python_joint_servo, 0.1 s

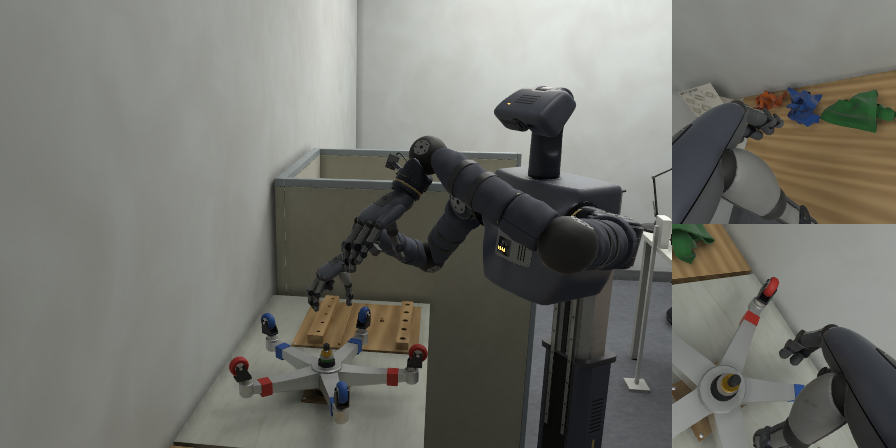R joints -10 43 15 132 37 -85 24, 417 -366 1000, 1 0 -100, 99 -11 1, 80, tips 15 -1 125, 24 94 126, 7 94 125, -9 40 65, -22 39 59. L joints 103 32 -73 103 71 -98 66, 546 95 1279, 0 0 -100, -100 0 0, 96, tips 15 12 123, 21 -106 124, 4 -106 125, -13 -107 122, -28 -104 102. Torso joints 791. Base. Camera 1134 1150 1672, -42 -87 -26, -90 43 0
right.servo_j([-0.182, 0.757, 0.268, 2.309, 0.638, -1.486, 0.418])
right.gripper.move(0.080)
right.move_thumb(0.015, -0.001, 0.125)
right.move_index(0.024, 0.094, 0.126)
right.move_middle(0.007, 0.094, 0.125)
right.move_ring(-0.009, 0.040, 0.065)
right.move_little(-0.022, 0.039, 0.059)
left.servo_j([1.796, 0.563, -1.271, 1.798, 1.240, -1.708, 1.158])
left.gripper.move(0.096)
left.move_thumb(0.015, 0.012, 0.123)
left.move_index(0.021, -0.106, 0.124)
left.move_middle(0.004, -0.106, 0.125)
left.move_ring(-0.013, -0.107, 0.122)
left.move_little(-0.028, -0.104, 0.102)
torso.move(0.791)
base.move(0.000, 0.000, 0.000)

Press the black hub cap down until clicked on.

right.servo_j([-0.247, 0.785, 0.393, 2.331, 0.751, -1.487, 0.350])
right.move_thumb(0.015, -0.001, 0.124)
right.move_middle(0.007, 0.094, 0.126)
right.move_little(-0.021, 0.039, 0.059)
left.servo_j([1.795, 0.564, -1.272, 1.796, 1.239, -1.707, 1.156])
